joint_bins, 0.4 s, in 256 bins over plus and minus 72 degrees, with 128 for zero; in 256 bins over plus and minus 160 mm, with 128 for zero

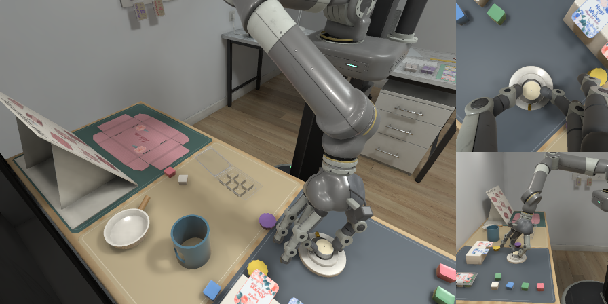R joints 25 77 64 107 -115 56 117, 598 263 44, 25 21 -95, 70 -71 3, 33, tips 0 -30 175, 30 95 177, 0 26 177, -30 95 177. Torso joints 834. Base. Camera 954 297 535, -58 -51 -63, -66 75 0

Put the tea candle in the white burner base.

128 128 128 128 128 128 128 70 128 120 129 128 128 128 128 139 130 128 128 128 128 128 128 128
